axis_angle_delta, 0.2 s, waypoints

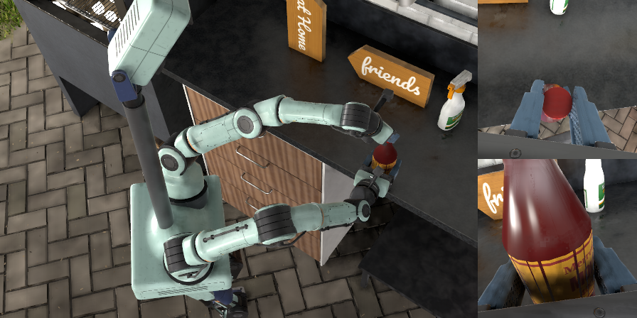R 591 43 78, 60 78 -18, 79 -61 -1, 69. L 582 34 227, 52 28 -81, 48 -88 0, 32. Camera 198 -896 1564, -2 57 -82, 99 -11 -11

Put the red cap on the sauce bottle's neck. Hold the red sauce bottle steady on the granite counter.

right position: 0.0 0.0 0.0; rotation: -0.50 -0.70 -0.50 0.1; gripper: 5.8
left position: 0.3 0.2 -0.4; gripper: 1.8
